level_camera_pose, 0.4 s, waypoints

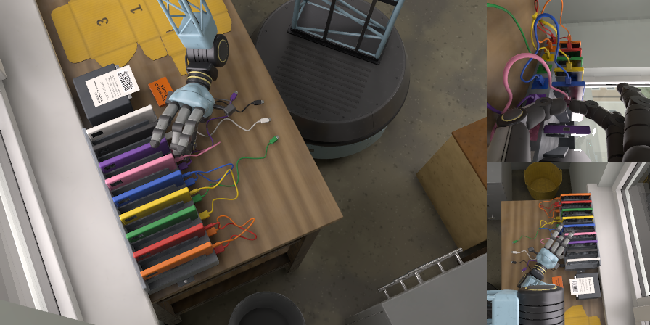R -147 1221 452, -23 6 -97, -9 -99 -4, 3, tips 0 -16 160, 30 95 176, 0 11 161, -30 96 176. Camera 2052, 0 94 34, 100 0 0
R463805363477506403491401496003t500500500i500500500m500500500r500500500

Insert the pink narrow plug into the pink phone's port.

R463805363477505403492400497017t500495499i500527482m500509499r500526483
